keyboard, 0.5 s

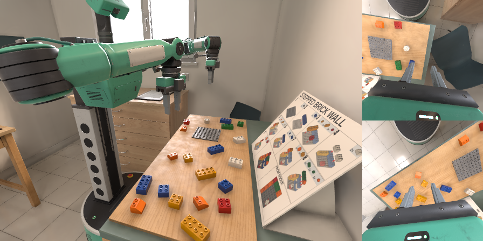R -34 201 616, 1 100 0, 62 0 78, 44. L 175 166 1037, 0 100 0, 34 0 94, 44. Base. Camera 406, 0 37 93, 100 1 0

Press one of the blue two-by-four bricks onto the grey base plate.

R> a42 f53 s96 e28 L> d51 f90 s57 e4
